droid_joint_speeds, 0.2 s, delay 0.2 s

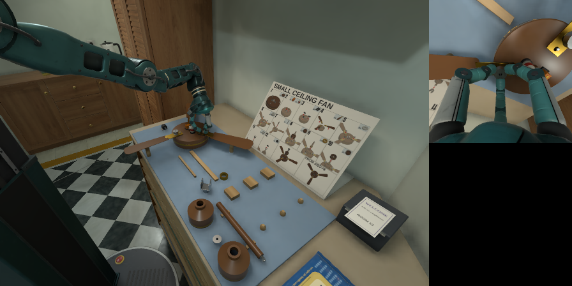R joints -56 55 29 -36 -101 -66, 424 402 89, 0 0 -100, -52 85 0, 18, tips 0 -18 152, 15 9 151, -15 9 151. Torso joints 769. Base. Camera 441 -378 566, 3 81 -58, 100 -6 -2

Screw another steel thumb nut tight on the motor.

[-0.02, -0.25, 0.55, -0.13, 0.05, -0.56, 0.84, 0.000, -0.010, 0.000, 0.010, 0.008, -0.003, -0.005, 0.004, -0.003, -0.001, 0.000, 0.000, 0.00]
